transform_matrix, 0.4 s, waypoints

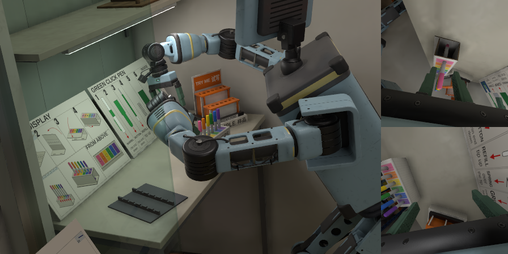R 565 -288 144, -21 11 -97, 86 -46 -24, 110. L 467 -69 119, -33 -62 -71, 89 -46 -1, 33. Base. Camera 243 1628 824, 12 -92 -37, -99 -9 -10
right matrix: 0.469 0.858 -0.209 0.565 0.883 -0.456 0.111 -0.288 0.000 -0.237 -0.971 0.144; gripper: 0.110
left matrix: 0.321 0.886 -0.333 0.467 0.632 -0.463 -0.622 -0.069 -0.705 -0.011 -0.709 0.119; gripper: 0.033
base: 0.000 0.000 0.000

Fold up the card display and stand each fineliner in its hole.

right matrix: 0.469 0.858 -0.209 0.565 0.883 -0.456 0.111 -0.288 0.000 -0.237 -0.972 0.144
left matrix: 0.321 0.887 -0.332 0.481 0.633 -0.462 -0.622 -0.041 -0.705 -0.011 -0.709 0.161; gripper: 0.042
